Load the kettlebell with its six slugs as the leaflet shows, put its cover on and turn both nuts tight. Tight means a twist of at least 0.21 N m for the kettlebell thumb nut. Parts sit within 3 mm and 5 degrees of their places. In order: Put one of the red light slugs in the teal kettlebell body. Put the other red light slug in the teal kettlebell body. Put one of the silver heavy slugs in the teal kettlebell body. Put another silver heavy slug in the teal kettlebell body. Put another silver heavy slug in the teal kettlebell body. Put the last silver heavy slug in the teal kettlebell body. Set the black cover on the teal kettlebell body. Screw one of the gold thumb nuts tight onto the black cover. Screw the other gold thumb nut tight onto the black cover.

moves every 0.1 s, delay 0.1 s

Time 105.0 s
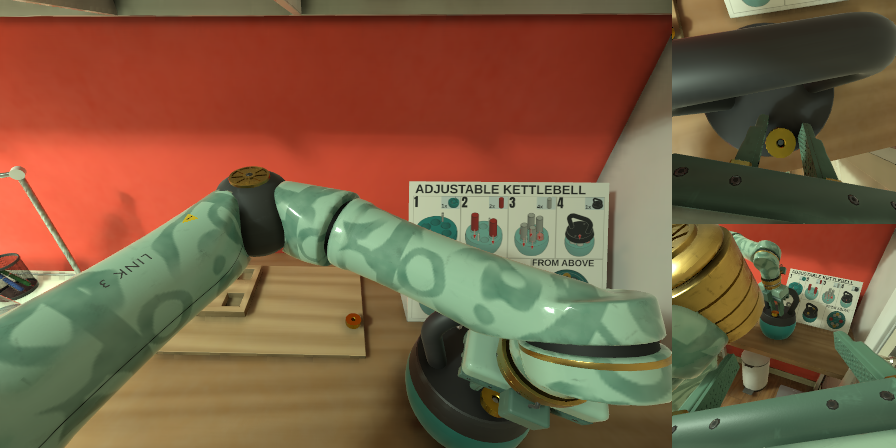C531 R583553200477520595589465529110e537586142 L552590302516593534591500458037e480534318 E522531

L488500485e499503501
L489500485
L496500488
L505500490
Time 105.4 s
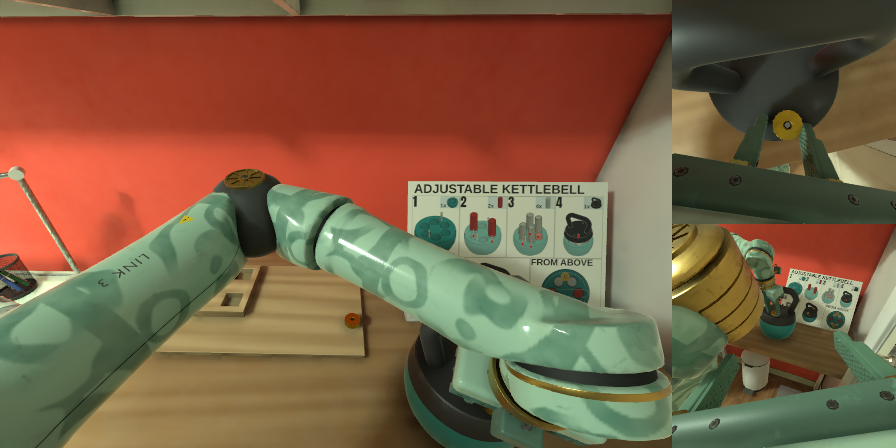C531 R583553200477520595589465529110e537586142 L550589296517592534590499457037e480535317 E522531

L508499494
L505499498
hold
hold
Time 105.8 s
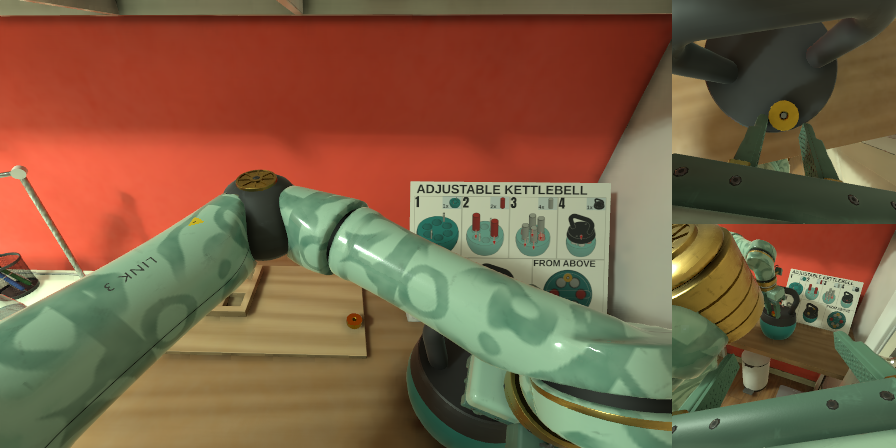C531 R583553200477520595589465529110e538586141 L551590294515593534591500459037e484534316 E522531

L506499505
L509499512
L512499516
L510499515
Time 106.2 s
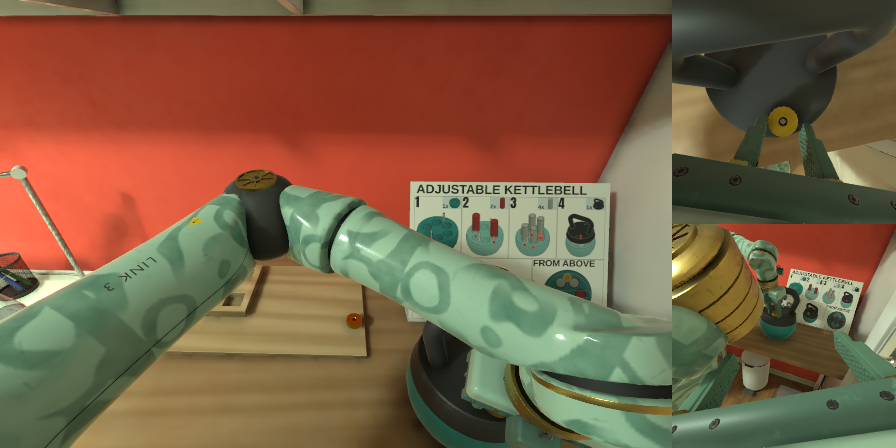C531 R583553200477520595589465529110e538586141 L553590298515593534591501459038e483534316 E522531

L502499511
L493499506
L488499498
L490499490
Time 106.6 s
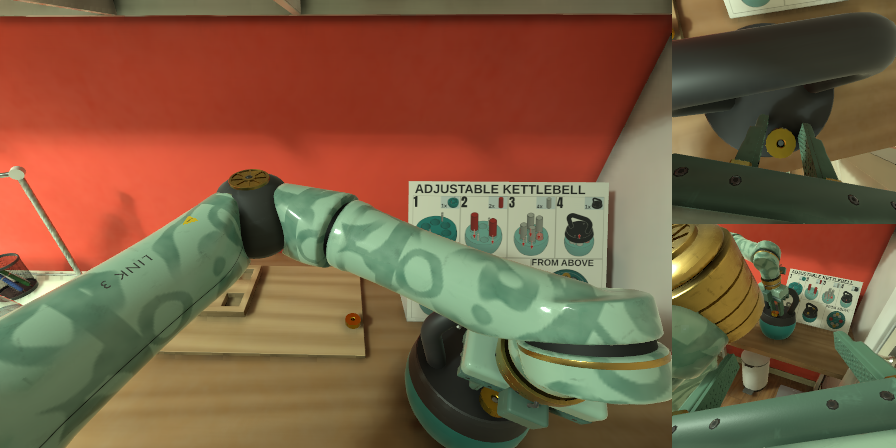C531 R583553200477520595589465529110e537586141 L552589302517592534591499458038e479535318 E522531

L489500485
L489499485
L498499488
L507499493
